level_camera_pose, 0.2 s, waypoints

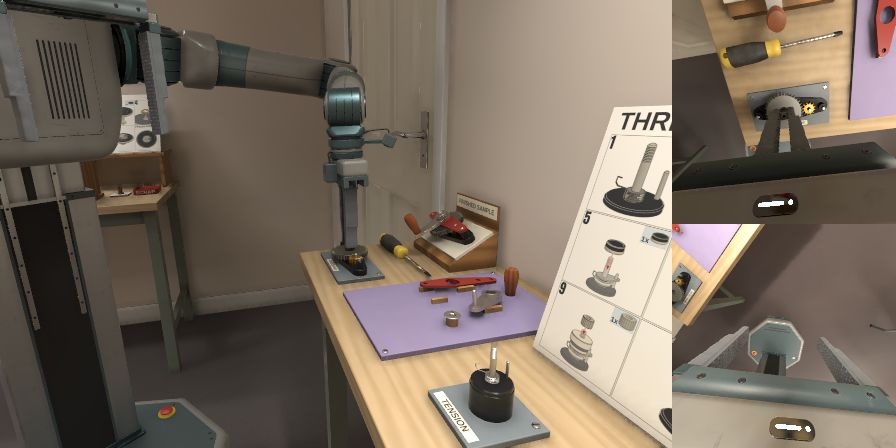R -272 3 477, 0 100 0, -65 0 -76, 128. L 18 244 781, 0 100 0, 23 0 -97, 15. Base. Camera 289, -1 26 97, 100 4 0
R432501369500600500435500424128 L505561445500600500523500403015 B500500500

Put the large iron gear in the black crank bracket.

L505561445501600500522500402028
